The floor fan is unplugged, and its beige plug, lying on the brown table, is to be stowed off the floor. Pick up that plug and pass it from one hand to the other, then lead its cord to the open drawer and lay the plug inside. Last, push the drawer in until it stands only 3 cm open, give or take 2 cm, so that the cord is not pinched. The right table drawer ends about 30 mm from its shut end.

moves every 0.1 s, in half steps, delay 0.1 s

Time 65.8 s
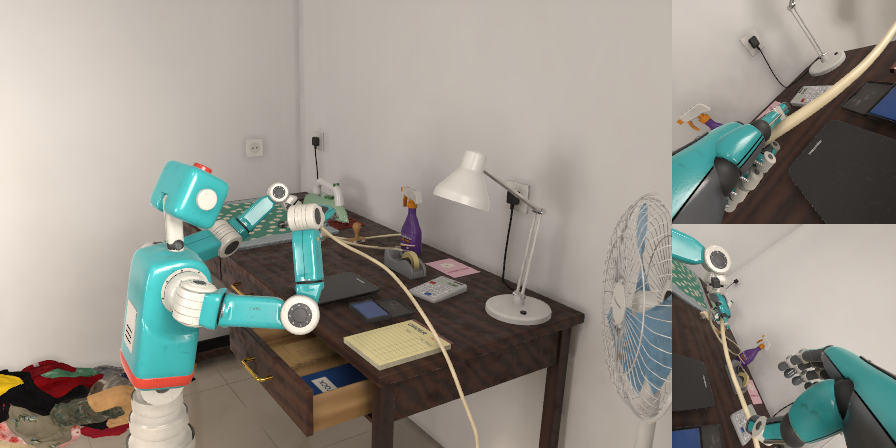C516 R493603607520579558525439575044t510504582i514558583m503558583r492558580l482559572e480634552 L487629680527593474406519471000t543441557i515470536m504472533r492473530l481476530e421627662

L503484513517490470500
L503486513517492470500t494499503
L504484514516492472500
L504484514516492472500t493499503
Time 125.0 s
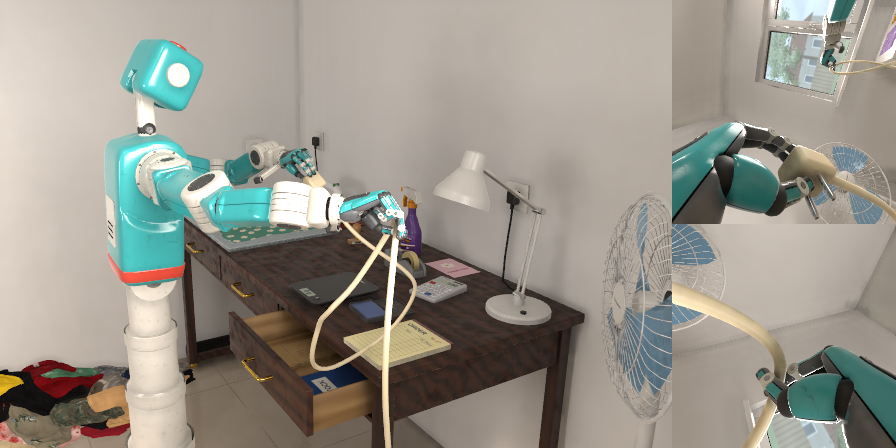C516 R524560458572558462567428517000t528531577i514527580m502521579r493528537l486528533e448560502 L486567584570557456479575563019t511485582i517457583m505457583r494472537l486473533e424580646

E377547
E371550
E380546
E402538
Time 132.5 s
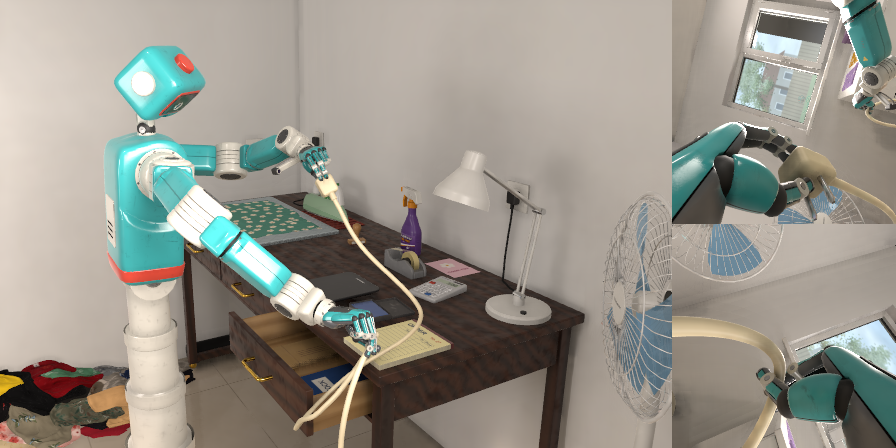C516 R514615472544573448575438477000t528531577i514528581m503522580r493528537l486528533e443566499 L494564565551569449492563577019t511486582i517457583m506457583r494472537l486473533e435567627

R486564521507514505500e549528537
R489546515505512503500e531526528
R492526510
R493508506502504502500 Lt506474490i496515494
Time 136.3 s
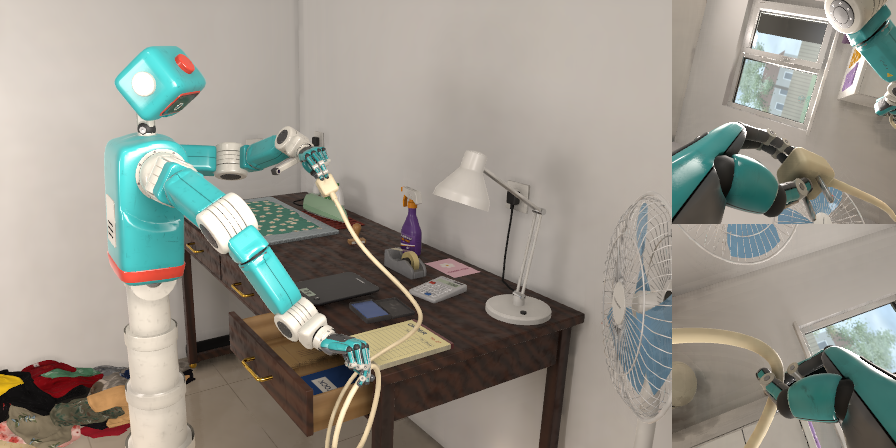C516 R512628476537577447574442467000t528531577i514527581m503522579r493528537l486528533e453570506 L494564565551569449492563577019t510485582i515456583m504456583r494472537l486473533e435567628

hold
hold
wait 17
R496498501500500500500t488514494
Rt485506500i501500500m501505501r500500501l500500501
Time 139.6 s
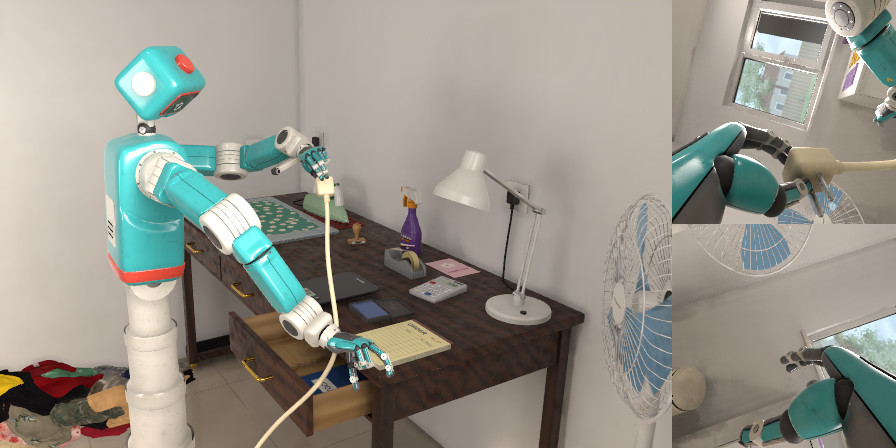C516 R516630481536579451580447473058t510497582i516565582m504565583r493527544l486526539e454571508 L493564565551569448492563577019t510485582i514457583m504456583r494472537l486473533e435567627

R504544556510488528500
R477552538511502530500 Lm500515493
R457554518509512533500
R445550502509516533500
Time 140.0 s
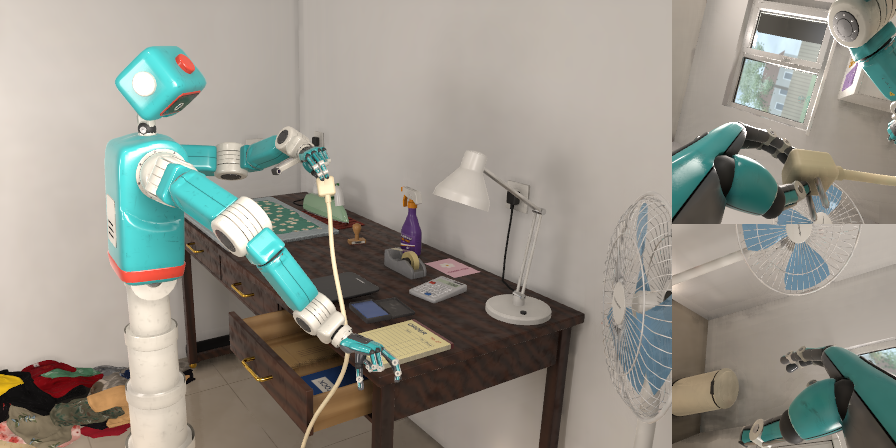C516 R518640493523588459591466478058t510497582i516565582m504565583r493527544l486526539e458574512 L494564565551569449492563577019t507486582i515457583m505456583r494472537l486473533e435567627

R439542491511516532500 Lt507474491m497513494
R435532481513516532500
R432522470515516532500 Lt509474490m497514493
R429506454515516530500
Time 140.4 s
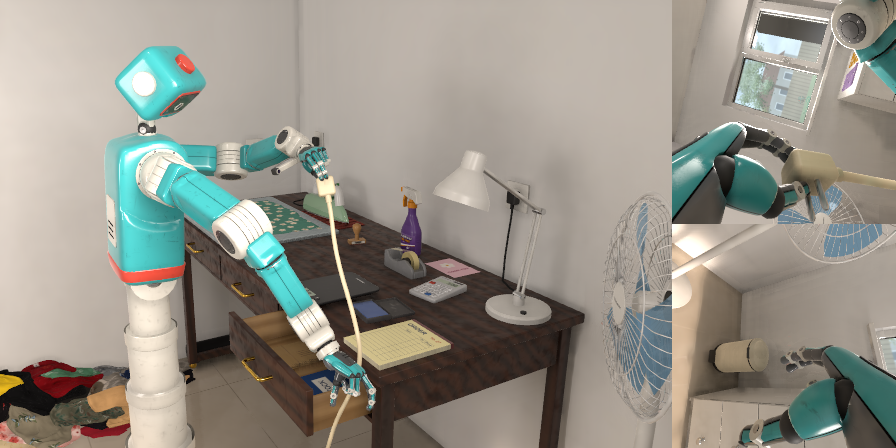C516 R505650492497594466593491465058t510497582i516565582m504565583r493527544l486526539e458575512 L494564565551569449492563577019t507486582i515458583m505456583r494472537l486473533e435567627

R428486440516516525500
R435464436518512519500
R451446443521508512500
R483442487529504502500
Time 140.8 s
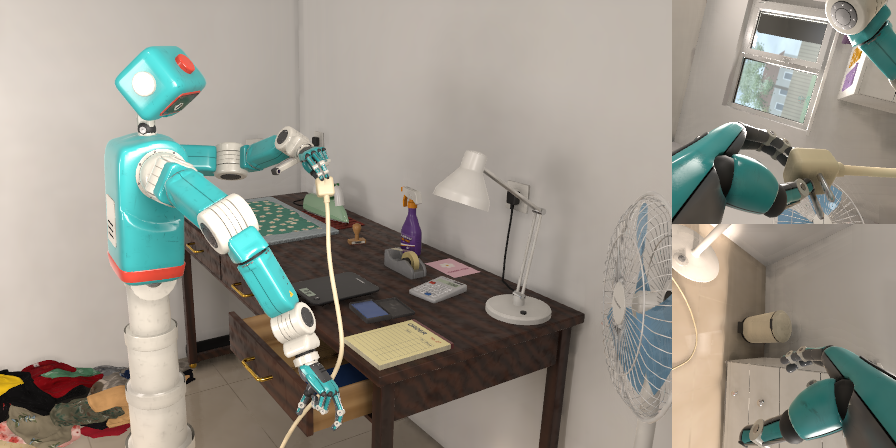C516 R491648480476595479589513455058t510497582i516565582m504565583r493527544l486526539e452570505 L494564565551569449492563577019t511486582i514457583m503457583r494472537l486473533e435567627

R516448537533500493500 Lt503474490m501513493
R537454566534498488500
R545458574536498488500
R545458576536498486500 Lm498512494
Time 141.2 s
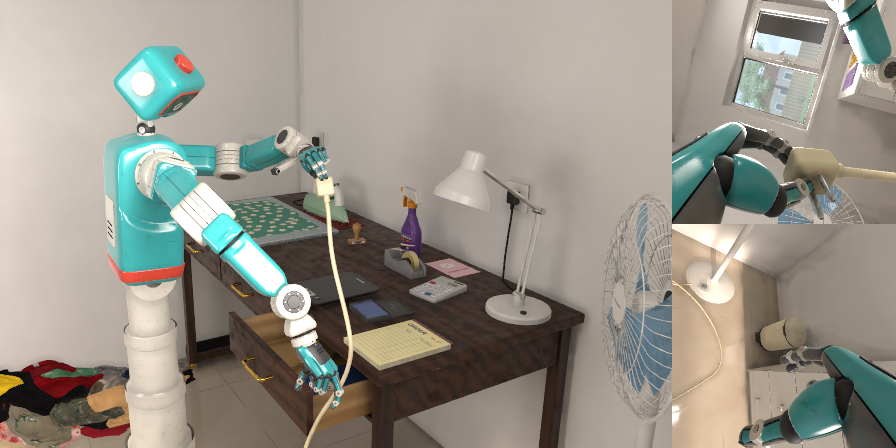C516 R493637484479598501589520458058t510497582i516565582m504565583r493527544l486526539e444565500 L493564565551569449492563577019t511486582i515458583m506457583r494472537l486473533e435567627

R543458577536498486500
R538454574536498486500
R534446572534494485500
R525436568533490485500
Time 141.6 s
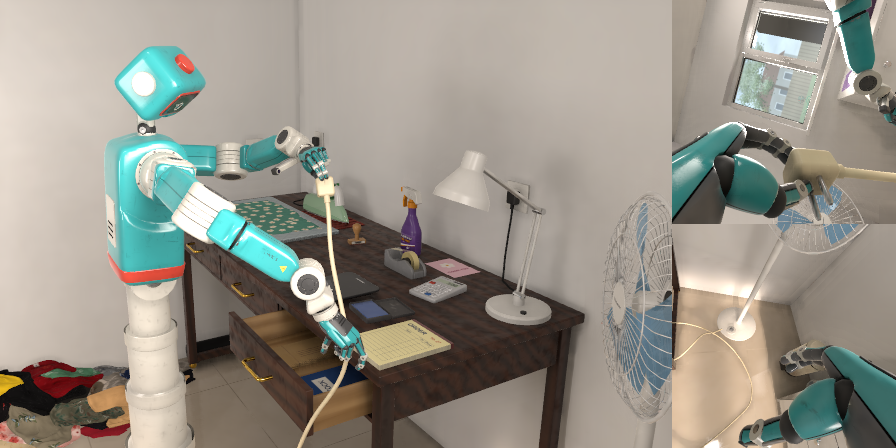C516 R504628500488596527591521465058t510497582i516565582m504565583r493527544l486526539e444564500 L494564565551569449492563577020t509486582i515458583m505457583r494472537l486473533e435567627

R518428566532486485500
R514422563532484485500
R511420561532484485500
R511420559531482483500
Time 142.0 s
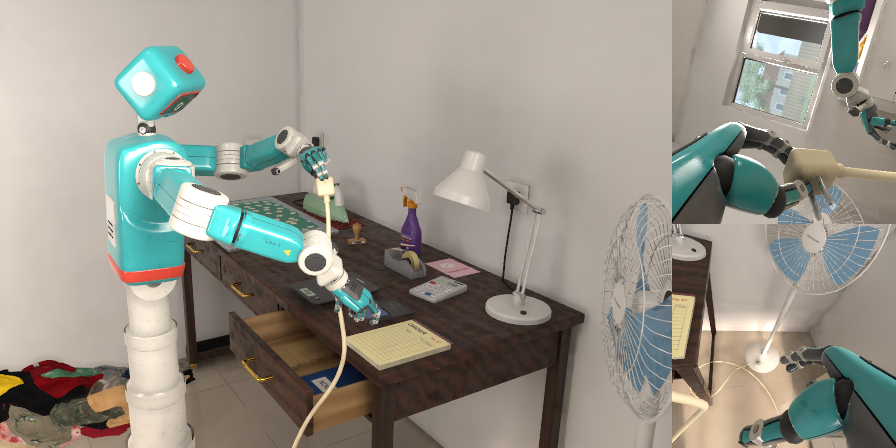C516 R510614515495587548596518479058t510497582i516565582m504565583r493527544l486526539e442563499 L494564565551569449492563577020t509486582i515458583m504457583r494472537l486473533e435567627

R509422559529482483500 Li499512495m499513493
R504422556527482484500
R497420552527480484500
R485418542524478480500
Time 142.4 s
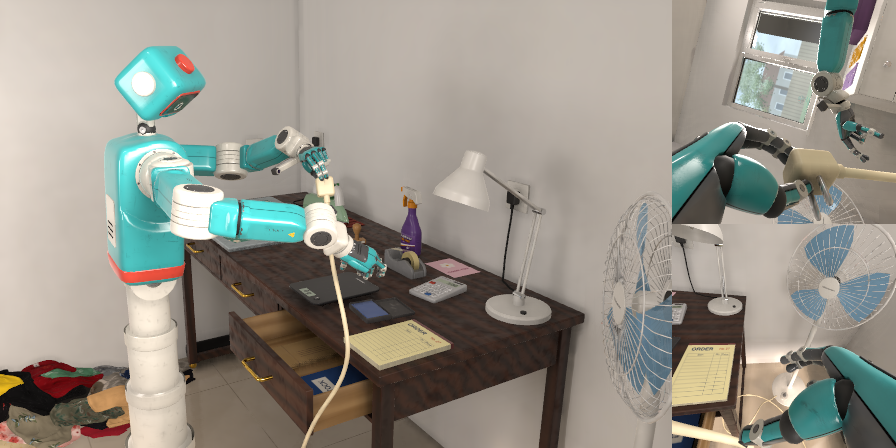C516 R512597527497576565599509495058t510497582i516565582m504565583r493527544l486526539e442563499 L494564565551569449492563577019t509486582i515458583m504457583r494472537l486473533e435567627

R475418536522476479500
R468420531520474479500
R466420530518474478500
R465420528518474478500 Lt506473490
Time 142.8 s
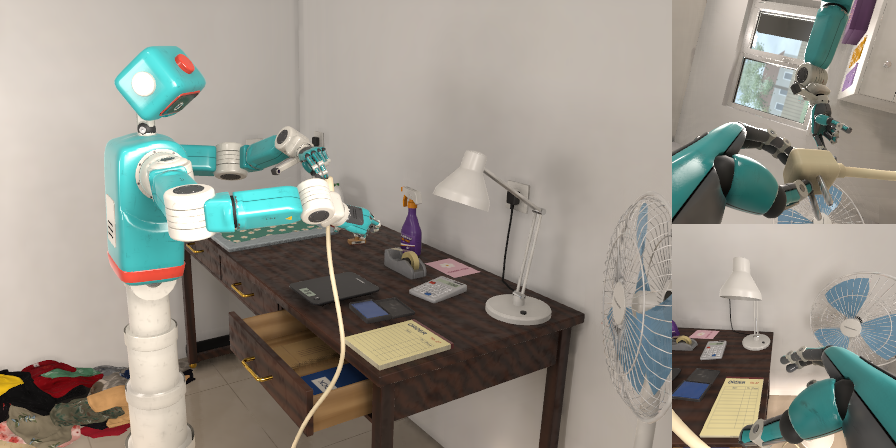C516 R508579536495565576599494513058t510497582i516565582m504565583r493527544l486526539e439564498 L493564565551569449492563577020t509486582i515458582m504457583r494472537l486473533e435567627

R465420528518474480500
R466420530518474480500
R465424528516474480500
R475450518511484485500
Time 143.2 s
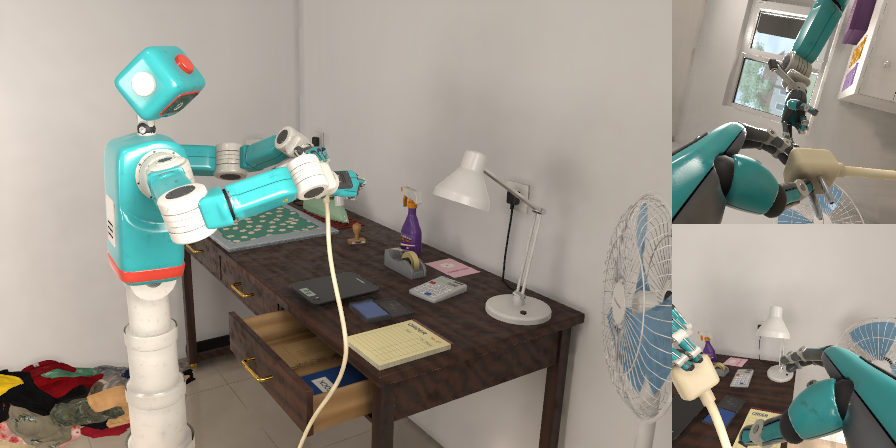C516 R502562542489556582593475529058t510497582i516565582m504565583r493527544l486526539e439564498 L494564565551569449492563577020t510486582i515458582m504457583r494472537l486473533e435567627

hold
hold
R496498501
hold
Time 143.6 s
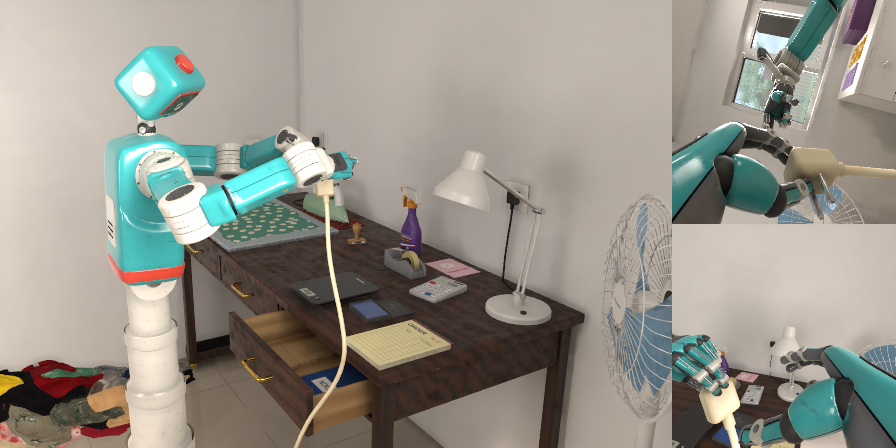C516 R499556544487552584588468534058t510497582i516565582m504565583r493527544l486526539e439564498 L494564565551569449492563577020t511486582i515458582m504457583r494472537l486473533e435567627

hold
hold
hold
hold
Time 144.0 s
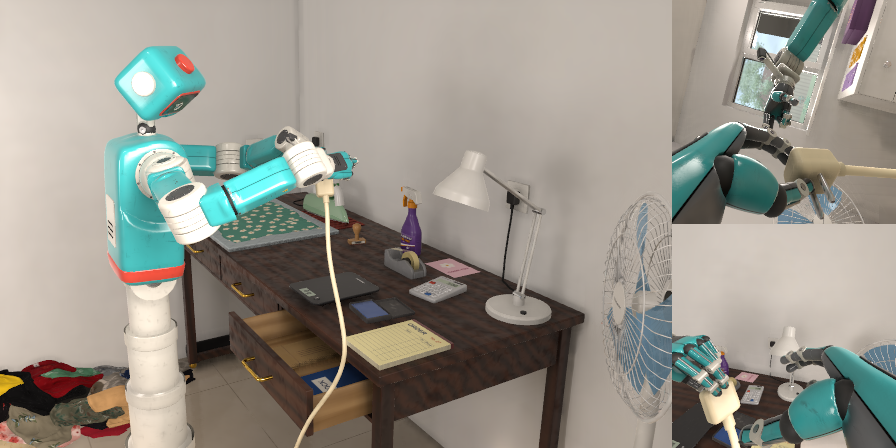C516 R499556544487552584589468534058t510497582i516565582m504565583r493527544l486526539e439564498 L494564565551569449492563577020t511486582i515458582m504457583r494472537l486473533e435567627

hold
hold
hold
hold
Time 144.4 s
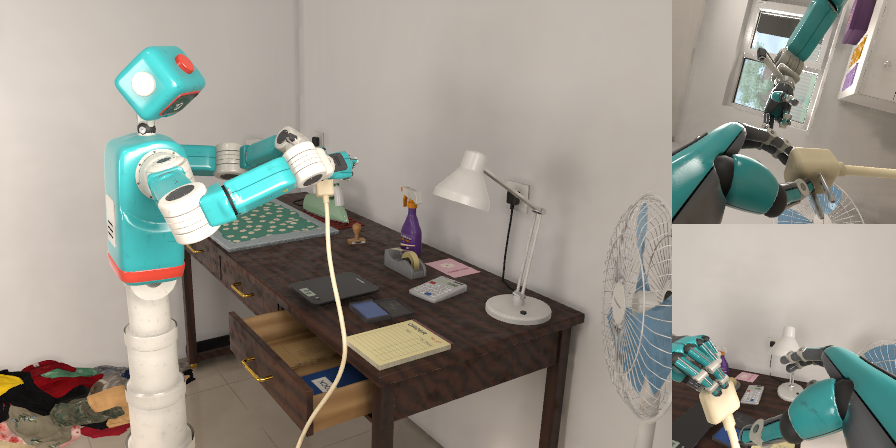C516 R499556544487552584589468534058t510497582i516565582m504565583r493527544l486526539e439564498 L494564565551569449492563577020t511486582i515458582m504457583r494472537l486473533e435567627

hold
Lt503473490
hold
hold
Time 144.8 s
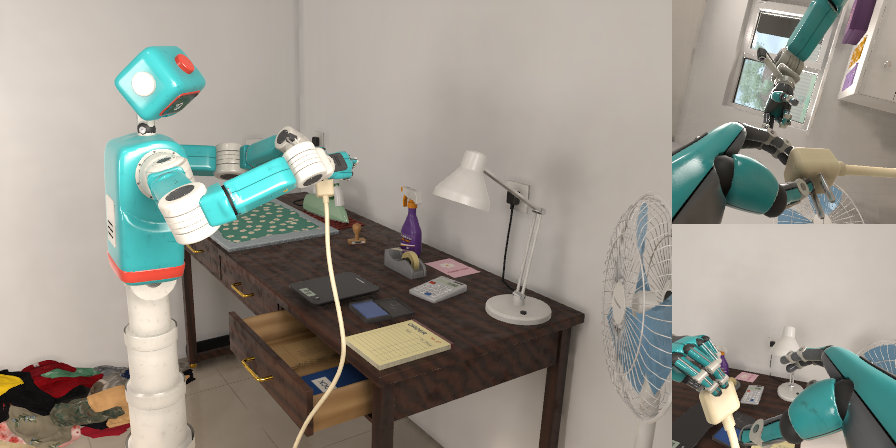C516 R499556544487552584589468534058t510497582i516565582m504565583r493527544l486526539e439564498 L494564565551569449492563577020t511486582i515458582m504457583r494472537l486473533e435567627

hold
hold
hold
hold
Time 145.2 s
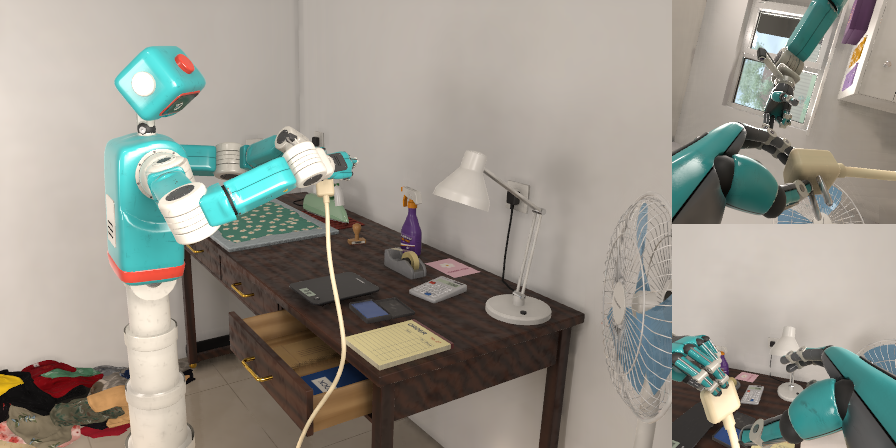C516 R499556544487552584589468534058t510497582i516565582m504565583r493527544l486526539e439564498 L494564565551569449492563577020t509486582i515458582m504457583r494472537l486473533e435567627

hold
hold
hold
Lt506473490i499511496m499514493
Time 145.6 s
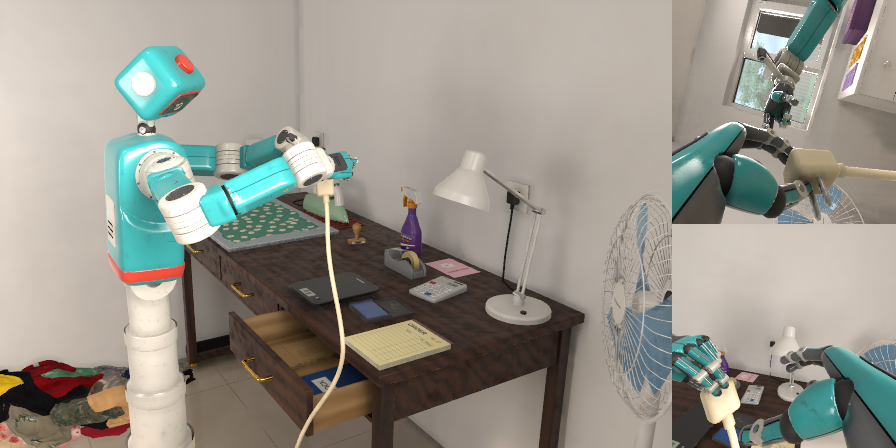C516 R499556544487552584589468534058t510497582i516565582m504565583r493527544l486526539e439564498 L494564565551569449492563577020t509486582i515458582m504456583r494472537l486473533e435567627

hold
hold
hold
hold
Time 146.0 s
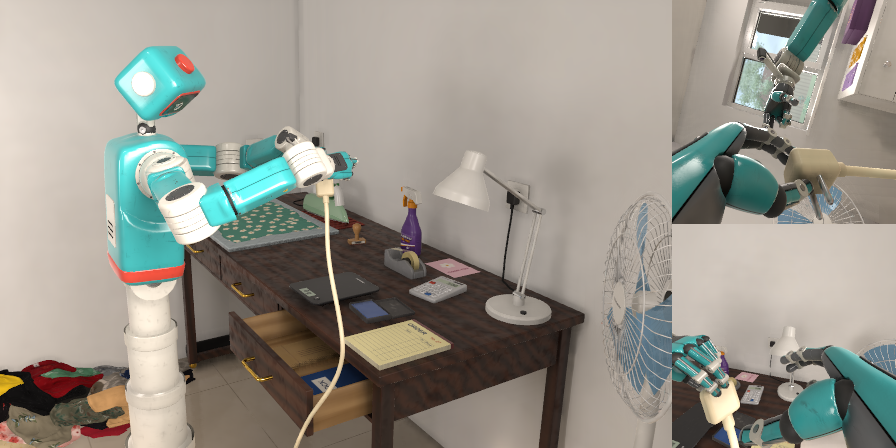C516 R499556544487552584589468534058t510497582i516565582m504565583r493527544l486526539e439564498 L494564565551569449492563577020t510486582i516458582m504457583r494472537l486473533e435567627

hold
hold
hold
hold
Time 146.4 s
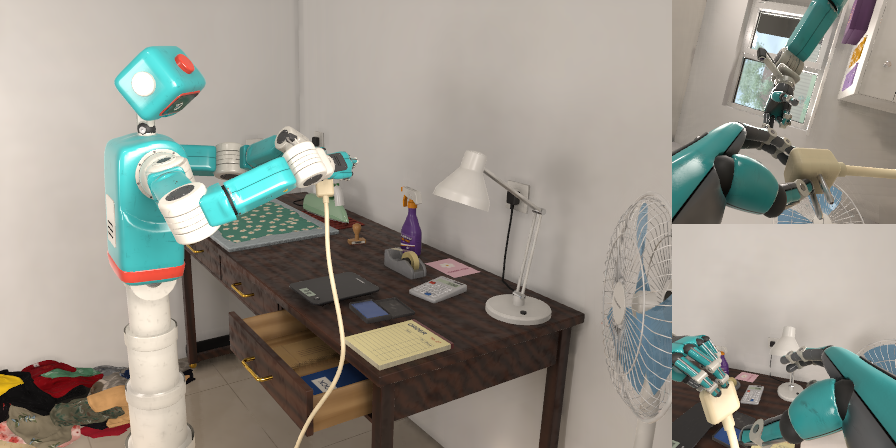C516 R499556544487552584589468534058t510497582i516565582m504565583r493527544l486526539e439564498 L494564565551569449492563577020t510486582i516458583m504457583r494472537l486473533e435567627

hold
hold
hold
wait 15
R491508514500510510500t500502500i500497500m500499500
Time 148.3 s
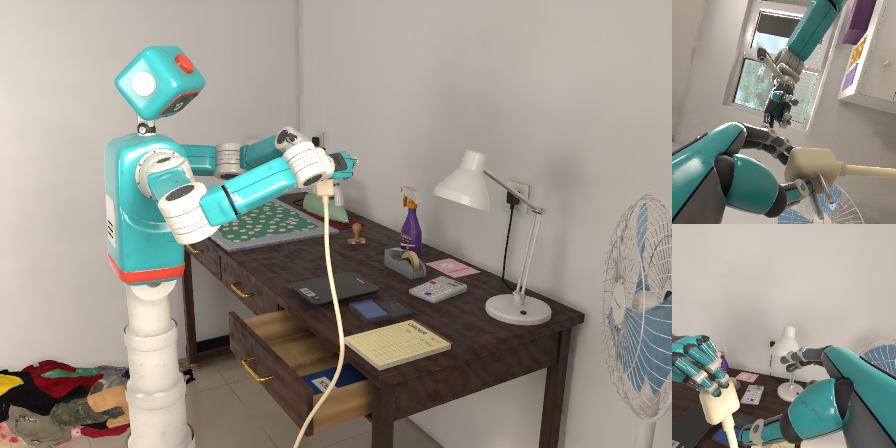C516 R499556544487552584589468534058t510497582i516565582m504565583r493527544l486526539e439564498 L494564565551569449492563577020t510486582i516458583m504457583r494472537l486473533e435567627

R486516528498520519500t500511501i500493501m500494500r500500499l500500499
R482520532498524521500t500503501i500497501m500498500r500500499l500499500
R482520532498524521500t500512501i500493501m500493500r500500499l500500499
R482520532499524523500t500501500i500499500m500498500r500500501l500500501
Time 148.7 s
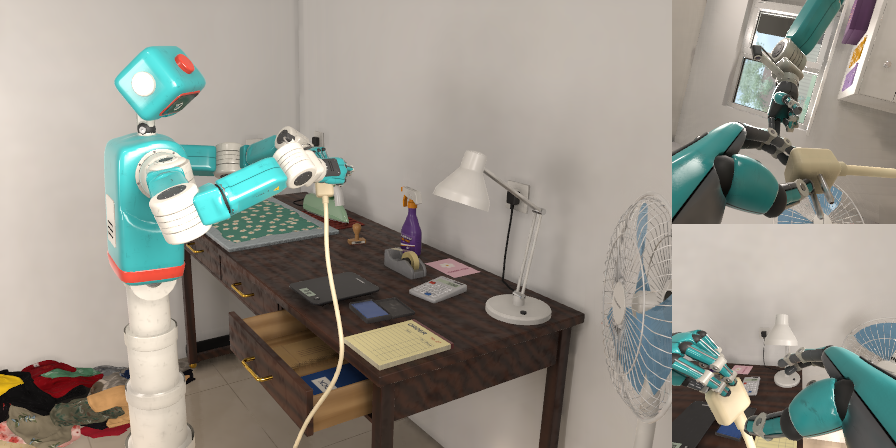C516 R497560549492552585596480521048t510503583i516561583m504562583r493527543l486526539e436564497 L493564565551569449492563577020t510486582i516458583m504457583r494472537l486473533e435567627

R485520534498524521500t500511499i500494500m500493499r500500499l501500499
R487526542499518516500t501518496i499491499m500490498r500500498l501500498
R489530552500512510500t500492498i500504499m500504500r500500501l500500501
R493524544r500500501l500500501
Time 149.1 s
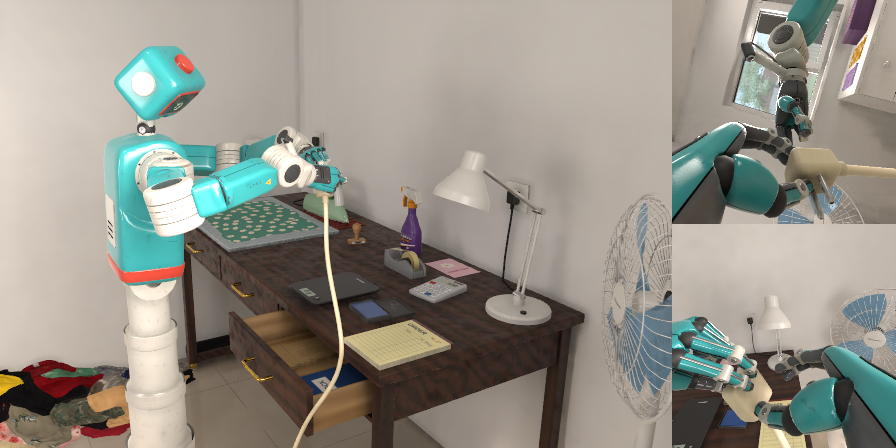C516 R495565557497552586600494507024t510518582i515552583m504552582r494526542l486526537e434560496 L493564565551569449492563577020t510486582i516458583m504457583r494472537l486473533e435567627

R495516532500502502500
R496508517t500490500
R495502507t500497500i500501500
hold
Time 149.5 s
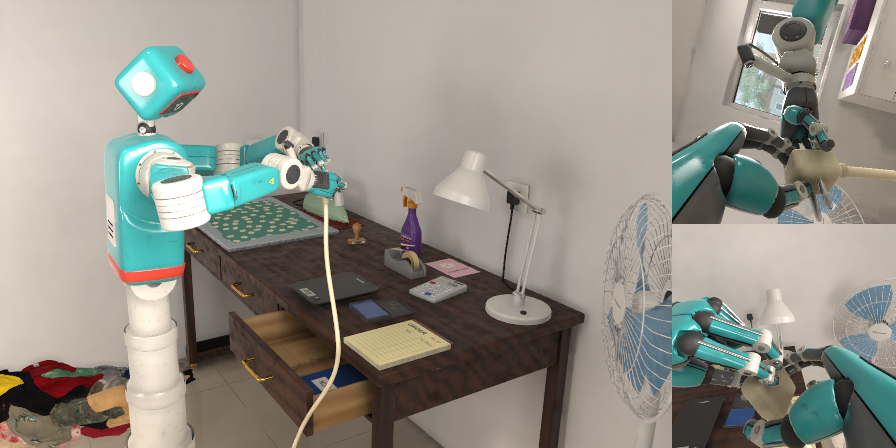C516 R495568563498551586600495505052t510500582i516561583m504562583r494526543l486526539e436559497 L494564565551569449492563577020t509487582i516459582m504457583r494472537l486473533e435567627

R496498501 Lt507472489
hold
hold
hold
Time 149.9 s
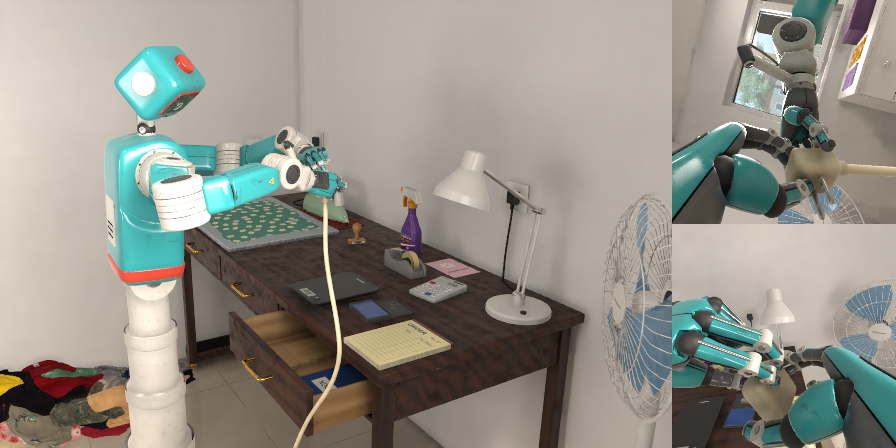C516 R494568563498551586600495505052t510500582i516562583m504562583r494526543l486526539e436559497 L494564565551569449492563577020t511487582i516458582m504457583r494472537l486473533e435567627

Rt500506500i500494500m500495500
hold
Rt500506500i500495500m500495500 Lt503473490i498512496
Rt500506500i500495500m500495500
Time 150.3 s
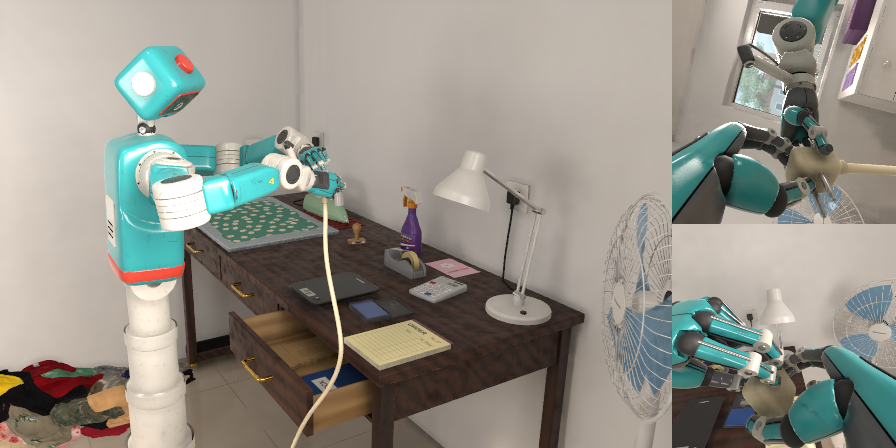C516 R494568563498551586600495505042t510505582i516556583m504557583r494526543l486526539e436559497 L494564565551569449492563577020t512486582i516457583m504457583r494472537l486473533e435567627

Rt500505500i500495500m500495500
Rt500505500i500495500m500495500
Rt500500501i500495500m500495500
Rt500505500i500498500m500498500
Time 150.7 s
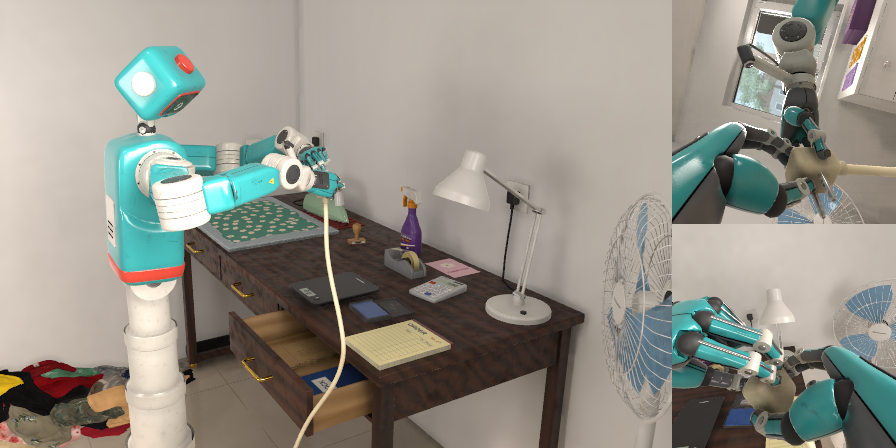C516 R495568563498551586600495505034t510508582i516552583m504553583r494526543l486526539e436559497 L494564565551569449492563577020t511486582i515457583m504457583r494472537l486473533e435567627

Rt501516497i499494499m500494498r500500499l500500499
Rt502525493i499490498m500490497r500500498l500500498 Lt502473490
Rt502526492i499487497m500488496
Rt502526492i499485497m500486496r500500498
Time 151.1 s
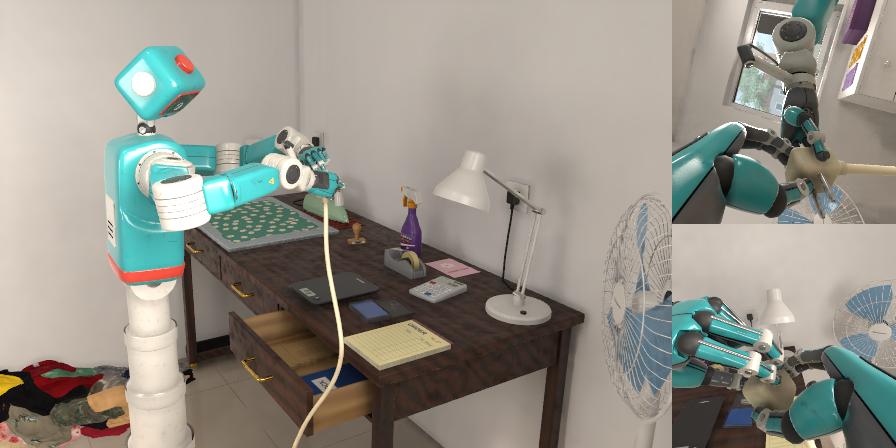C516 R494568563498551586600495505031t510511582i516552583m504552583r494526542l486526537e436559497 L494564565551569449492563577020t511486582i515457583m504457583r494472537l486473533e435567627

Rr500500498l501500498
hold
Rr500500498
hold
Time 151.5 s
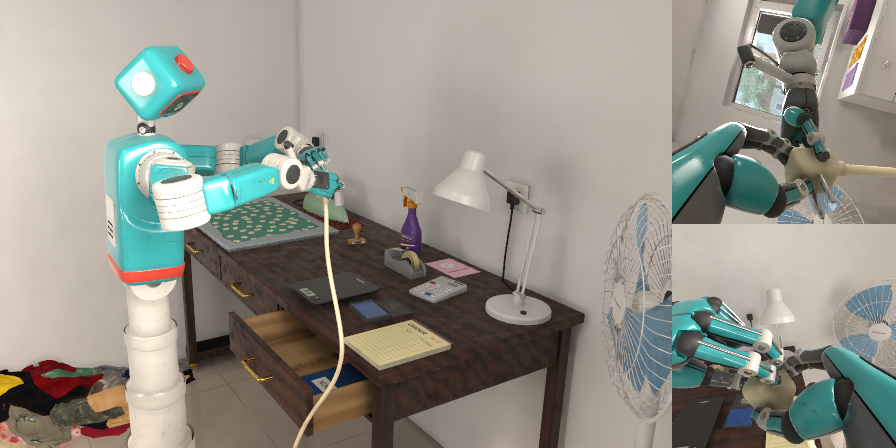C516 R495568563498551586600495505031t510511582i516551583m505551583r494526540l486526536e436559497 L493564565551569449492563577020t510486582i515458583m504457583r494472537l486473533e435567627

hold
hold
R494500501
hold
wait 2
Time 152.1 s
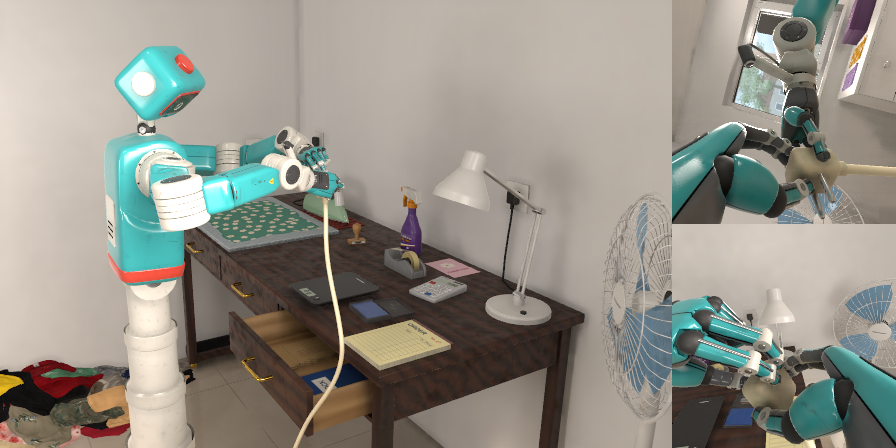C516 R494569563498551586600495505031t510511582i516551583m505552583r494526539l486526535e436559497 L493564565551569449492563577020t510486582i515458583m504457583r494472537l486473533e435567627

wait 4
Lt501486497i499506498m500507497
Lt500499500i500501500m500501500
Lt500502500i500498500m500498500
Lt500503500i500496500m500496500
Lt500508499i500489499m500490499r500500501l500500501
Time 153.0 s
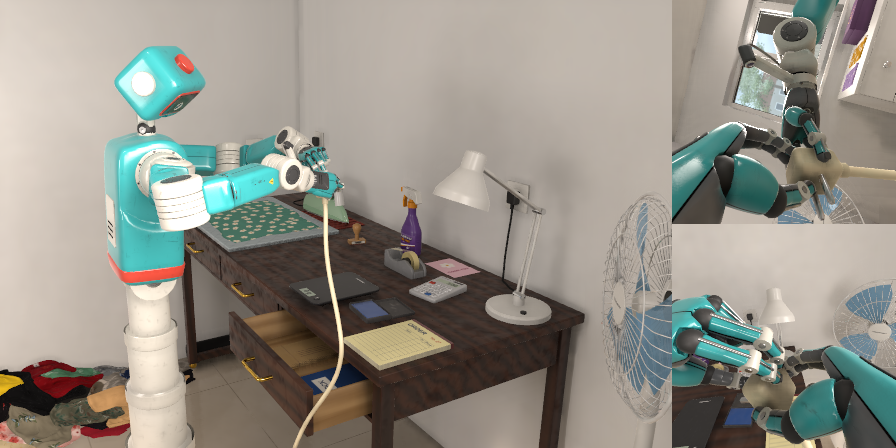C516 R494569563498551586600496505031t510511582i516551583m505552583r494526539l486526535e436559497 L493564565551569448492563577023t511489582i515456583m504455583r494472537l486473533e435567627

Rt503526492m499487496r500501499l500501499 Lt500506499i500489499r500501503l500501502
Lt500502500i500493500m500495500r500501502l500501504
Li500499500m500499500r500501504l500501502
Lt499498500
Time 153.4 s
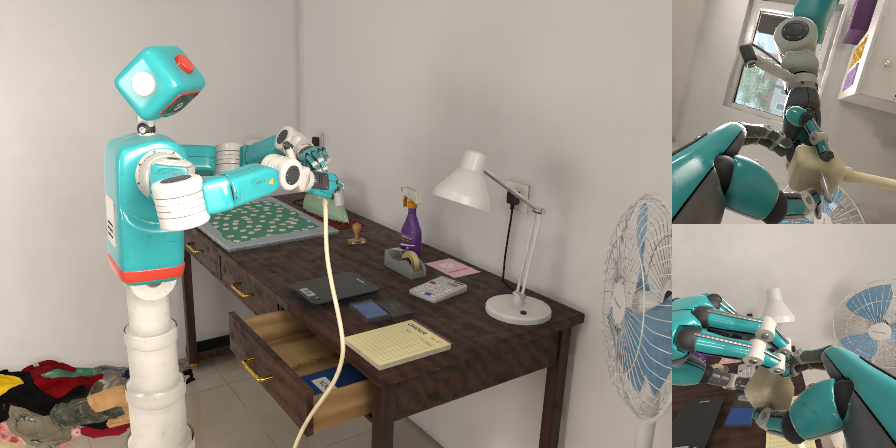C516 R494569563498551586600495505031t510511582i516551583m504552583r494527538l486527534e436559497 L494564565551569448492564577039t510495582i515445582m504446583r494473539l486473535e435567627

Ll500500501
L488490509r499500502l500500503
L476472520e492472530
Rt504526492r500501499 L461460539500496500500r500500501e482460557
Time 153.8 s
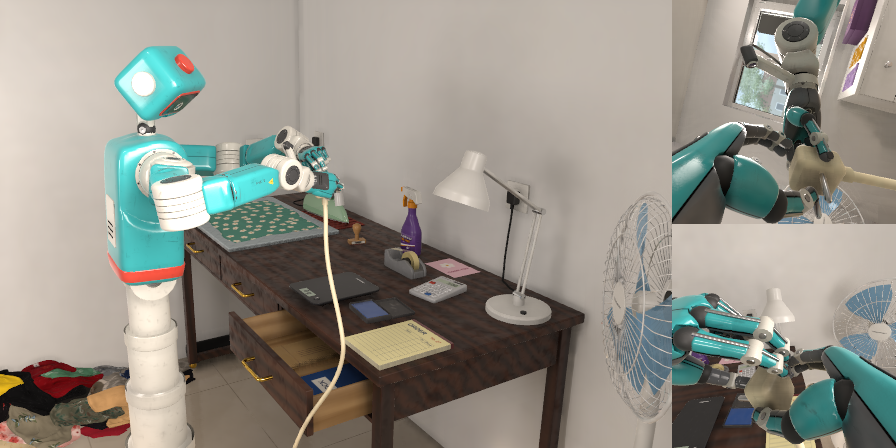C516 R494569563498551586600495505031t510511582i516551583m504552583r494527538l486527534e436559497 L493564566551569448492564577037t510493582i515446583m504446583r494473543l486474538e435567628

L445458559498490500500e464460581
L434466574494482501500
L431482580492474502500
L432494582491470504500
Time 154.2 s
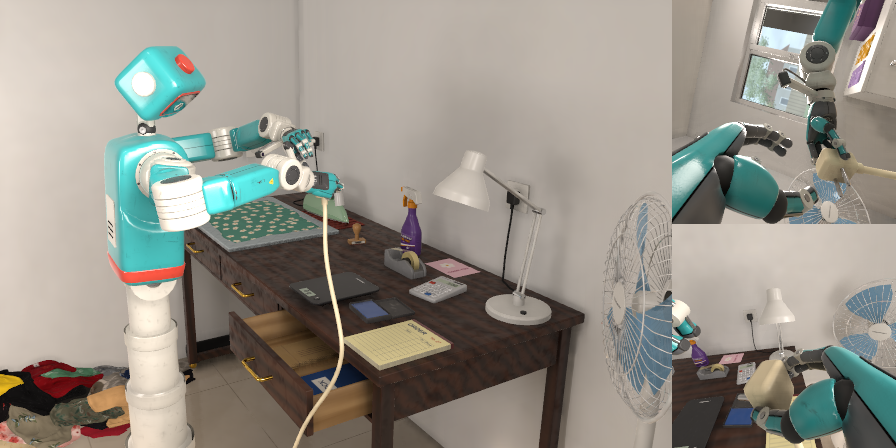C516 R494569563498551586600495505031t511510582i516551583m504551583r494528537l486527534e436559497 L483556577554568451486565575037t510492582i515446583m504446583r494473544l486474539e427557645

L429496581489470504500
R500500502500496500500 L429496579489470504500
R507500505500486502500 L431496580488470503500
R511500506500480502500 L434500584490470502500
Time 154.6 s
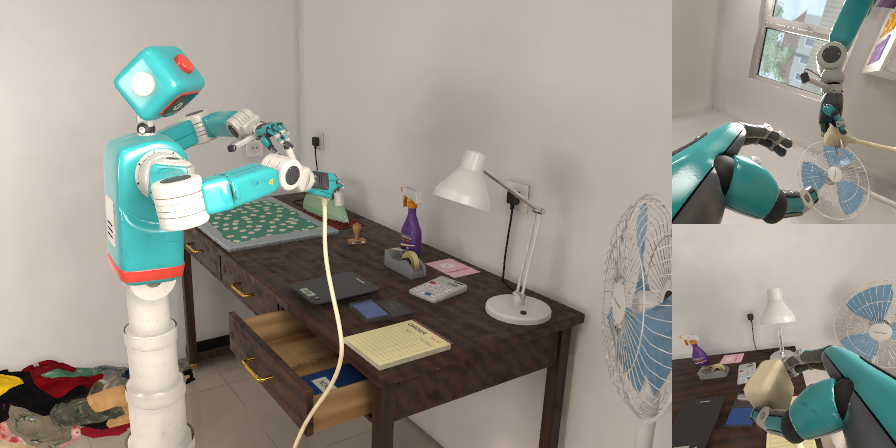C516 R494569563497551586600495506031t511510582i516551583m504551583r494528537l486527534e437559497 L469554595563566459469569565037t510492582i515446583m504446583r494473544l486474539e408552661

R513500505500480502500 L437506585491470504500
R511500506502480502500 L439512585491470504500
R511500506502478502500 L443520586493472504500
R511500506500478502500 L445528588493472504500
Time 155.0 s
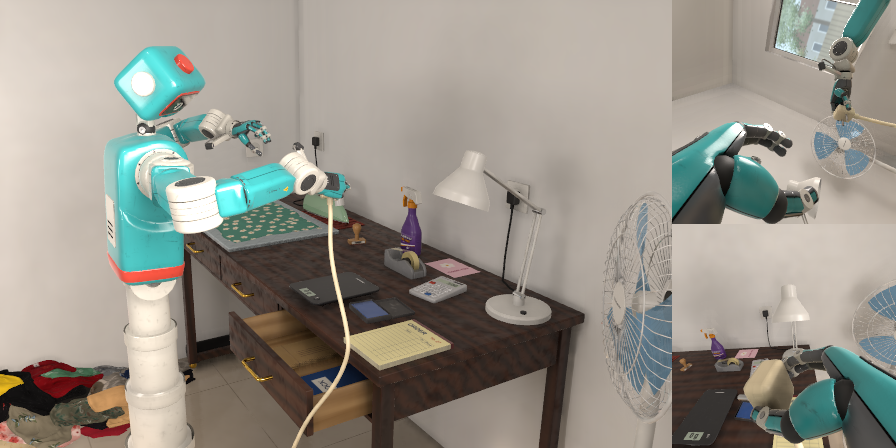C516 R497569564484550585598497521031t511510582i516551583m504551583r494528537l486527534e442561499 L456555614570565469455573551037t510492582i515446583m504446583r494473544l486474539e386558669

R512500508500480502500 L447530587493472504500
R512500508502480502500 L449530585490474502500
R511500506502480502500 L449528585492474502500
R511500506500480502500e519502512 L449528587493474504500e419518458
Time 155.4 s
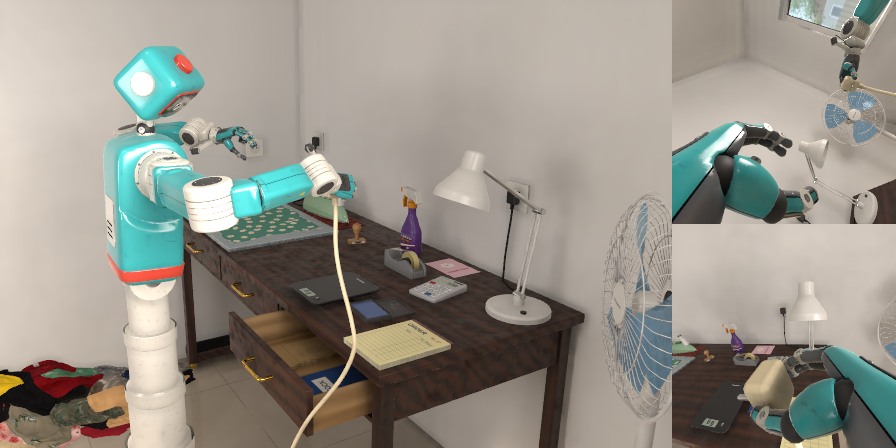C516 R500570565469549582593498536031t511510582i516551583m504551583r494528537l486527534e449561502 L446562632573565479444575536037t510492582i515446583m504446583r494473544l486474539e361561665

R511500506500480502500t501526491i499486497 L447530587493474504500e435534455
R510500506500482502500 L447528585492474502500e445546455
L447530587492474502500e458542458
L447530585492474502500e469536462
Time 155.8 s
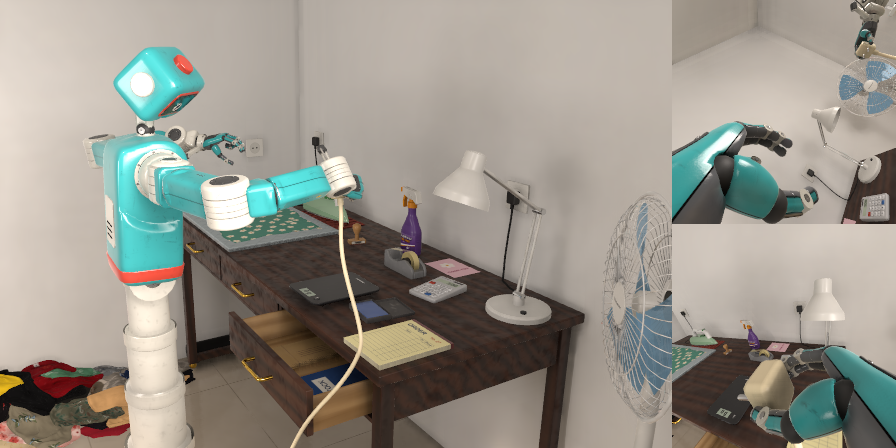C516 R503570566457547577587500549031t511510582i516551583m504551583r494528537l486527534e455562507 L435568651575565490437575520037t510492582i515446583m504446583r494473544l486474539e346567656

R496498499500500500500 L445530586492474502500
L447528587493474504500
L449530587493474504500
L458524570494478501500
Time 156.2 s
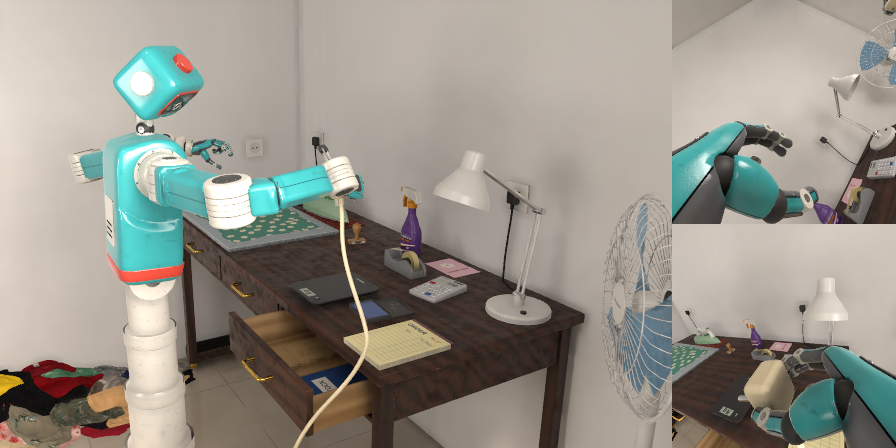C516 R502570566456547577587500550031t510510582i516551583m504551583r494528537l486527534e455561507 L424574670575566501434575503037t510492582i515446583m504446583r494473544l486474539e340575648

L475512536496488501500
hold
hold
hold
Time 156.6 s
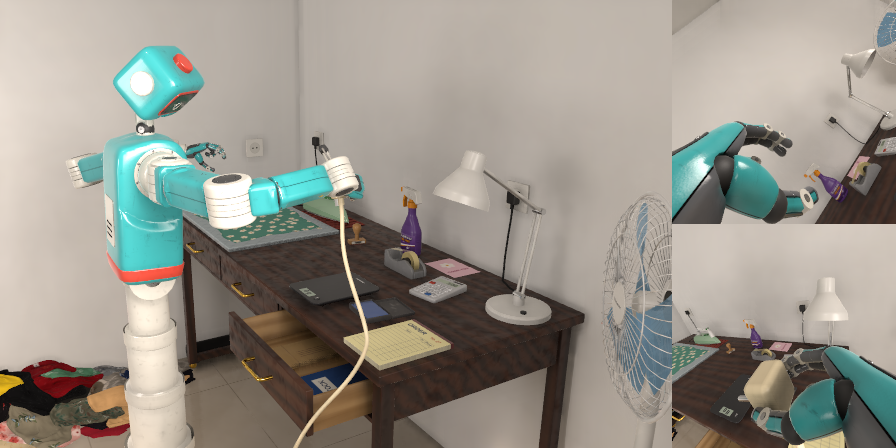C516 R503570567456547577587500550031t510510582i516551583m504551583r494528537l486527534e455561507 L419578679574567506434574494037t510492582i515446583m504446583r494473544l486474539e339577646

hold
hold
R500498498 L502500500
hold
hold
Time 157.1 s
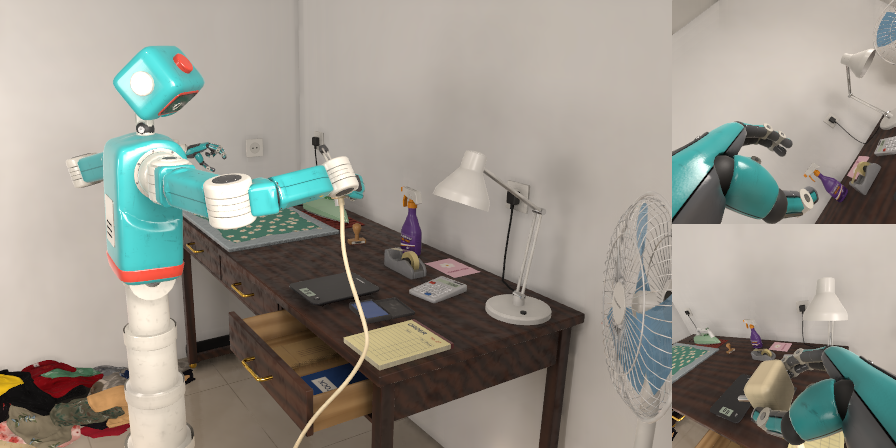C516 R503570566456547577587500550031t510510582i516551583m504551583r494528537l486527534e455561507 L419578679574567506433574494037t510492582i515446583m504446583r494473544l486474539e340576647

L498498498
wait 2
E501499
E514496
E541490
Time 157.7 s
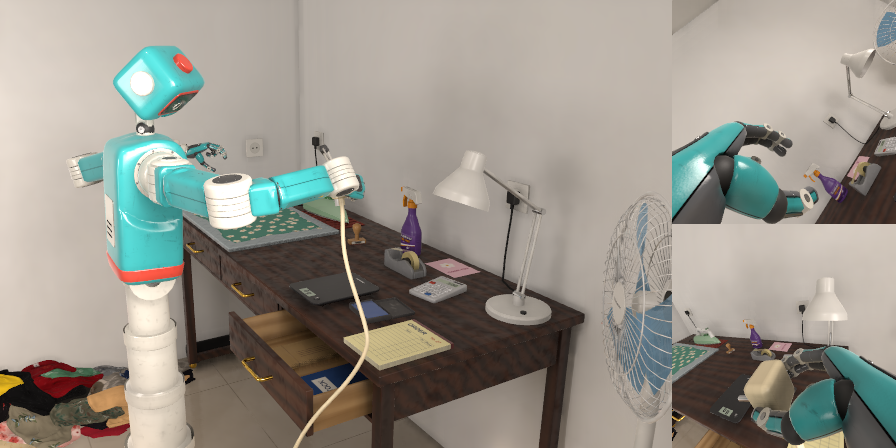C516 R503570566456547577587500550031t510510582i516551583m504551583r494528537l486527534e455561507 L419578679574567506433574494037t510492582i515446583m504446583r494473544l486474539e340576647

E569483
E584479
E577481
E551487
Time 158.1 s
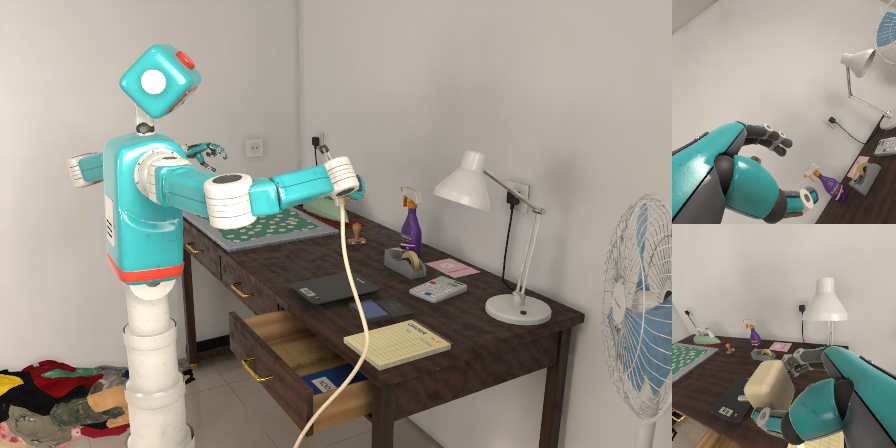C516 R503570566456547577587500550031t510510582i516551583m504551583r494528537l486527534e455561507 L419578679574567506433574494037t510492582i515446583m504446583r494473544l486474539e340576647

hold
hold
hold
hold
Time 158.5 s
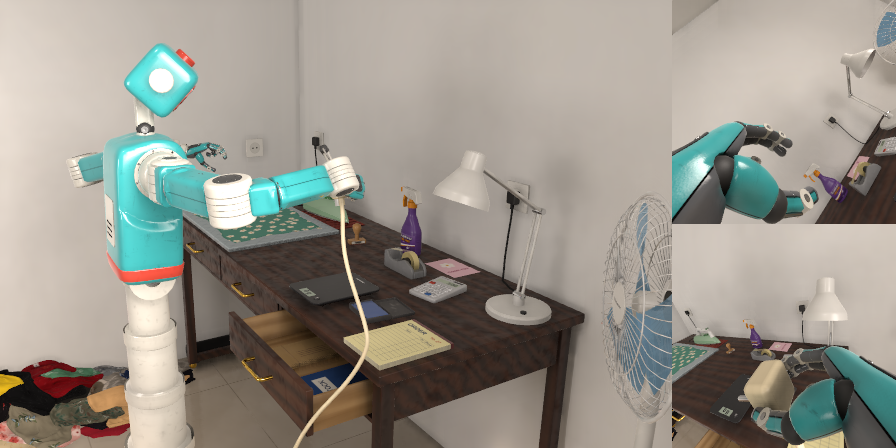C516 R503570566456547577587500550031t510510582i516551583m504551583r494528537l486527534e455561507 L419578679574567506433574494037t510492582i515446583m504446583r494473544l486474539e340576647

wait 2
R498500500
R498506500e504506503 L498506500e502506502
R498514500e504518503 L498516500e502518502
R498524500e504532503 L498526500e502530500
R498536500e504544503 L498536500e502540500
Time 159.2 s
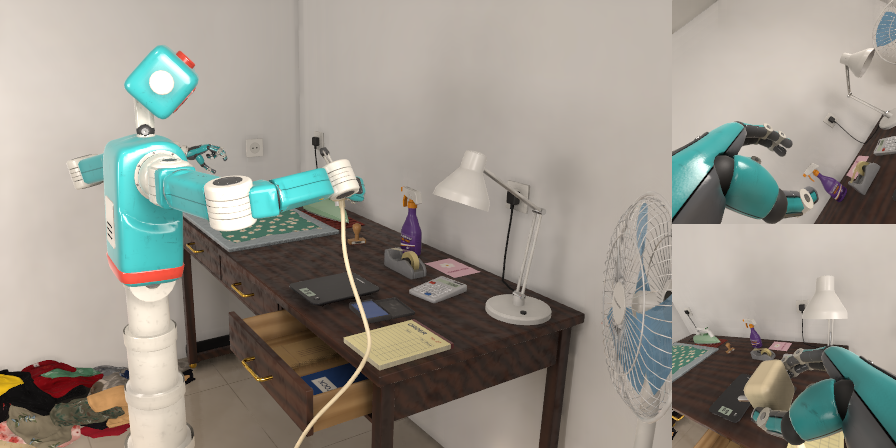C516 R503572566456547577587500550031t510510582i516551583m504551583r494528537l486527534e455563507 L419579679574567506433574494037t510492582i515446583m504446583r494473544l486474539e340578647

R496546499e502550500 L498546500e504548501
R496554499e502552500 L498556500e504554499
R498554500e502550500 L496556499e504554499
R498550500e504548503 L496552499e504550499
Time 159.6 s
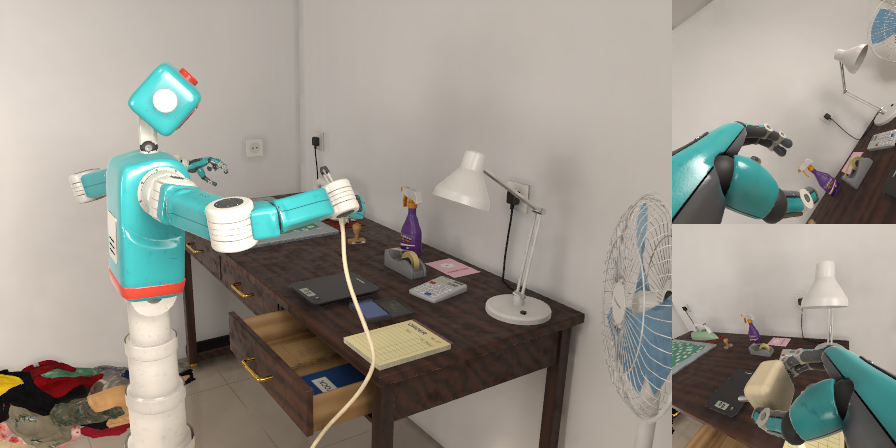C516 R503582566456547577587500549031t510510582i516551583m504551583r494528537l486527534e455573507 L419589679574567506433574494037t510492582i515446583m504446583r494473544l486474539e340588646

R498542500e504546503 L498544500e504544501
R496540499t504526491i498487497e504544503 L498540500e504542501
R496538499e504542501 L498538500e504542501
R498538500e504540503 L498540500e504542501
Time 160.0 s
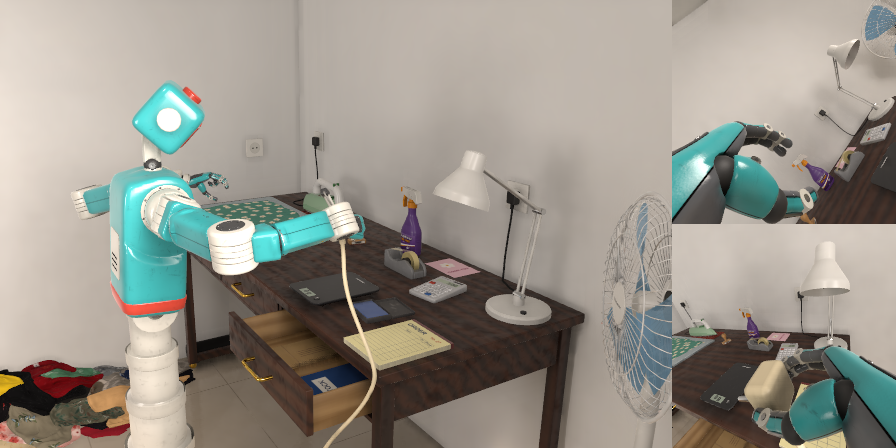C516 R503592566456547577587500550031t509510582i516551583m504551583r494528537l486527534e455583507 L419600679574567506433574494037t510492582i515446583m504446583r494473544l486474539e341599646

R498538500e504540503 L498538500e502538500
R496536499e504540501 L498536500e502538502
R496540499e504542501 L496540499e502542500
R498540500e504544503 L496542499e504544501
